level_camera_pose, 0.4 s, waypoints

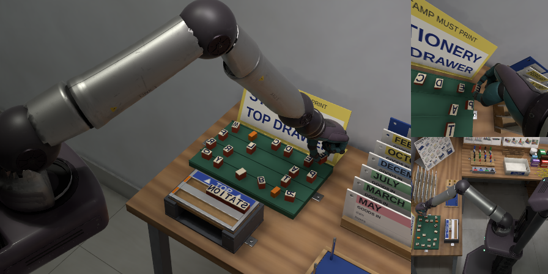R 253 1031 1072, 0 100 0, 83 0 56, 7, tips 15 32 124, 15 64 125, 7 44 71, -10 40 63, -21 40 56. Base. Camera 1087, -2 67 74, 100 3 0
R563758518500600500583500556007t500500500i500500500m500500500r500500500l500500500 B500500500

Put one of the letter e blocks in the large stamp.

R542748511500600500578500562000t502517494i502485495m500500496r500500496l501501497
